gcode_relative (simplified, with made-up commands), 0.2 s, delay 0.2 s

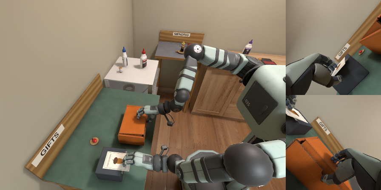R 602 -67 86, 43 -3 -90, 90 -8 43, 48, tips 13 7 105, 18 67 105, 3 69 106, -11 64 101. L 657 165 78, 71 -5 -71, -71 4 -71, 24, tips 13 -20 104, 18 -57 105, 4 -58 105, -10 -58 102. Base. Camera 592 435 714, 2 -75 -67, -100 -3 1

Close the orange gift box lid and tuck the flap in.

T1 G91 G1 X-3.4 Y0.0 Z-5.7 A0.2 B1.4 C0.0 S77.6
T1 M100 (thumb) 0.0 -6.5 0.0
T1 M100 (index) 0.0 6.5 0.5
T1 M100 (middle) 0.0 10.4 -1.1
T1 M100 (ring) 0.0 9.2 0.3
